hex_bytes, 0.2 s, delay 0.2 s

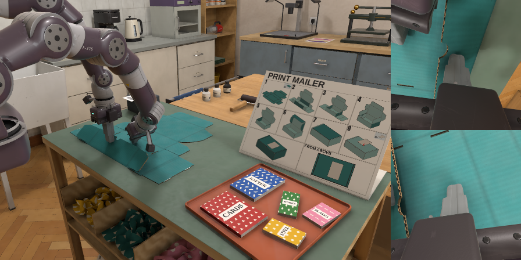R -239 503 1046, -43 69 58, 79 -2 61, 0. L -315 478 1002, 0 100 -1, -68 -1 -73, 0. Base. Camera 524, -1 41 91, 100 2 0

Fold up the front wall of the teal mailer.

7FB80F80B800800800FFF80385A766800800800FFF7FC801800
